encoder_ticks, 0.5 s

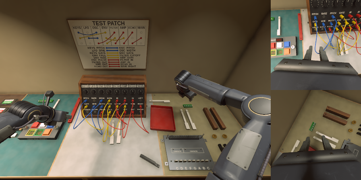R joints 28 50 48 78 93 -78 95, 613 -342 180, 26 -43 -87, -86 -50 -1, 42. L joints 100 35 99 117 117 -46 12, 436 360 217, 52 -9 -85, -17 -99 0, 24. Torso joints 546. Base. Head 0 42. Camera 56 0 747, 74 0 -67, 0 -100 0
2370,2612,2594,2935,3106,1160,3130,42,3184,2446,3170,3385,3380,1523,2182,24,546,0,0,2048,2047,2526

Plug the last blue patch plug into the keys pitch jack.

done
